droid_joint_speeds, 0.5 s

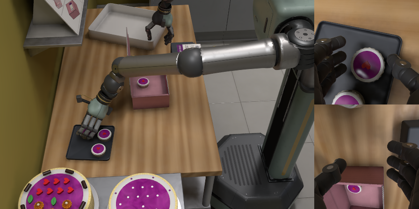R joints 114 49 -120 118 -69 -1 -24, 513 -257 951, 18 0 -98, -98 0 -18, 59, tips 0 -39 145, 23 37 146, 0 37 147, -23 38 146. L joints 87 5 -124 40 -49 -13 -135, 831 197 862, 57 26 -78, 11 -96 -24, 59, tips 0 39 145, 23 -37 147, 0 -37 146, -23 -38 147. Torso joints 735. Base. Camera 569 1154 1992, -2 -69 -73, -100 5 -2

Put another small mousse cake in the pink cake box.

[0.00, 0.00, 0.00, 0.00, 0.00, 0.00, 0.00, 0.53, 0.000, 0.000, 0.000, 0.000, 0.000, 0.000, 0.000, 0.000, 0.000, 0.000, 0.000, 0.000, -0.04, 0.01, -0.02, -0.01, 0.05, -0.01, -0.01, 0.53, 0.000, 0.000, 0.000, 0.000, 0.000, 0.000, 0.000, 0.000, 0.000, 0.000, 0.000, 0.000, 0.000, 0.000, 0.000, 0.000]
